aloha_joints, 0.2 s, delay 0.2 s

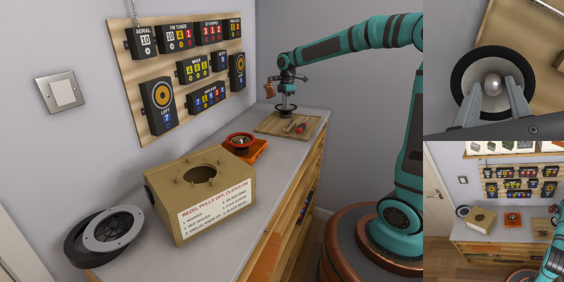R joints 34 1 107 0 73 -61, 549 -335 888, 0 0 -100, -45 89 0, 33. Camera 377 824 1301, 43 -78 -46, -90 -43 -10
[0.601, 0.013, 1.860, -0.001, 1.269, -1.071, 0.30]

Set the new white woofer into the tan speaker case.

[0.602, 0.015, 1.860, 0.000, 1.270, -1.070, 0.23]
